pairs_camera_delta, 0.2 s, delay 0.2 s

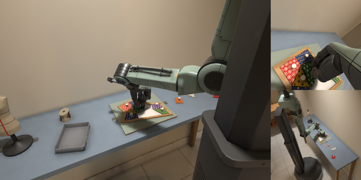R 22 73 878, 5 86 51, 58 -44 69, 4, tips 20 44 149, 31 67 150, 8 67 150, -13 48 77. Base. Camera 552, -5 -86 -51

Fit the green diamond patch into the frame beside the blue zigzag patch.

position x=-1 y=+6 z=+6 grip=-3 thumb thumb_x=+0 thumb_y=+1 thumb_z=+0 index index_x=-1 index_y=+0 index_z=-1 middle middle_x=+0 middle_y=-2 middle_z=-1 ring ring_x=+0 ring_y=+0 ring_z=+0
